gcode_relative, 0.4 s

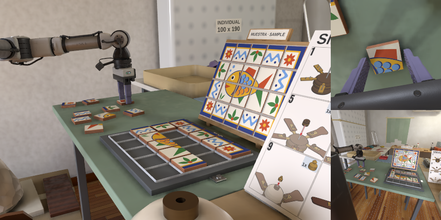R 765 87 18, 0 0 -100, 18 98 0, 60. Base. Camera 181 -928 285, 59 77 -26, 79 -62 -4

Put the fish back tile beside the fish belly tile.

G91 G1 X0.0 Y-0.1 Z-0.9 A0.4 B-0.3 C0.0 S47.0
